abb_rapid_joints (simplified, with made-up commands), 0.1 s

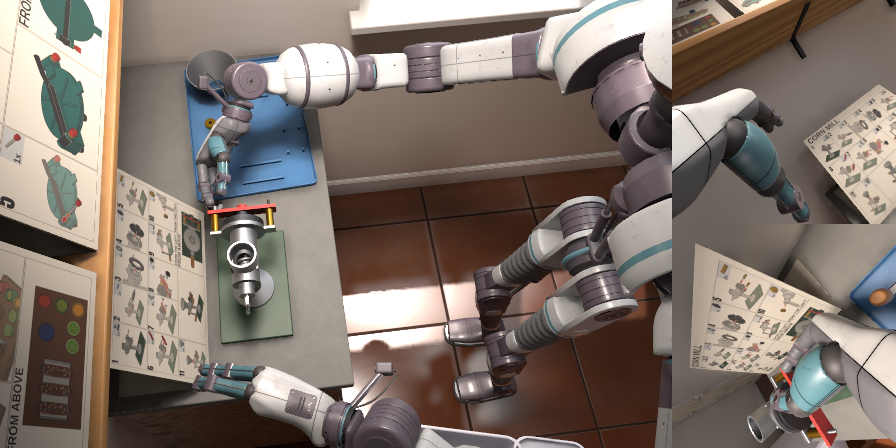R joints 41 32 -21 83 88 -70 83, 765 -147 1066, -3 100 -1, 57 1 -82, 18, tips 22 30 153, 23 83 154, 9 54 93. L joints 46 72 -40 120 32 -29 47, 695 301 1216, 60 -22 -77, -72 26 -64, 119, tips 21 14 152, 30 -130 154, 6 -130 154. Torso joints 568. Base. Camera 571 515 2225, -4 -44 -90, -100 8 0
T_ROB_R: MoveAbsJ [41.1,31.8,-20.9,82.6,87.7,-69.9,82.7], v10, fine, tool0;
T_ROB_R: g_MoveTo 18.1;
T_ROB_R: Set_thumb [21.5,30.0,153.4];
T_ROB_R: Set_index [22.8,83.1,153.9];
T_ROB_R: Set_middle [8.8,53.9,92.6];
T_ROB_L: MoveAbsJ [45.8,72.3,-40.3,120.2,32.1,-28.8,47.2], v10, fine, tool0;
T_ROB_L: g_MoveTo 119.0;
T_ROB_L: Set_thumb [21.4,13.5,151.9];
T_ROB_L: Set_index [29.9,-129.7,153.6];
T_ROB_L: Set_middle [5.8,-130.2,154.5];
Set_torso [568.1];
Set_base [0.0,0.0,0.0];

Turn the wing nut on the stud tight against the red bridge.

T_ROB_R: MoveAbsJ [40.8,31.0,-21.0,80.9,87.5,-69.2,80.8], v150, fine, tool0;
T_ROB_R: g_MoveTo 19.1;
T_ROB_R: Set_thumb [21.7,30.0,153.4];
T_ROB_R: Set_index [21.8,85.5,154.6];
T_ROB_R: Set_middle [8.8,53.3,92.2];
T_ROB_L: MoveAbsJ [45.9,72.3,-40.2,120.2,32.1,-28.8,47.2], v20, fine, tool0;
T_ROB_L: Set_thumb [21.3,13.5,151.9];
T_ROB_L: Set_index [30.0,-129.6,153.6];
T_ROB_L: Set_middle [5.8,-130.1,154.5];
Set_base [0.1,0.0,0.0];
